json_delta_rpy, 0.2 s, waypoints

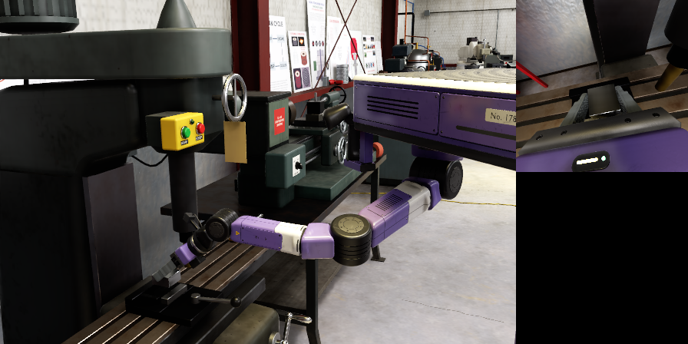R 528 768 96, 54 54 -64, 71 -71 0, 59. Camera -884 973 720, 92 -33 -23, -34 -94 -3

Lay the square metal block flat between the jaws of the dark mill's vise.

{"arm": {"position": {"x": 1.8, "y": 3.5, "z": 0.4}, "rotation": {"roll": 0.2, "pitch": 0.1, "yaw": 0.1}, "grip": 0.45}}
